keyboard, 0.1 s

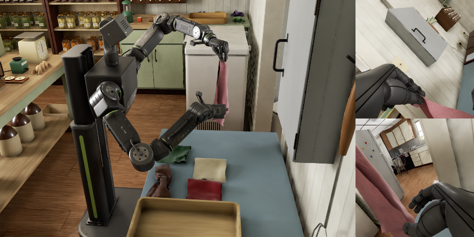R 160 709 1418, -1 44 90, 100 0 2, 25, tips 13 21 104, 20 58 105, 5 59 105, -8 33 55, -18 33 50. L 193 512 1519, 32 82 -48, -45 57 68, 0, tips 13 -35 106, 22 -41 105, 4 -41 106, -8 -36 47, -18 -35 43. Base. Camera 1675, -1 47 88, 100 3 0

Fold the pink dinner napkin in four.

R> f2 w5 x2 thumb 0 2 -1
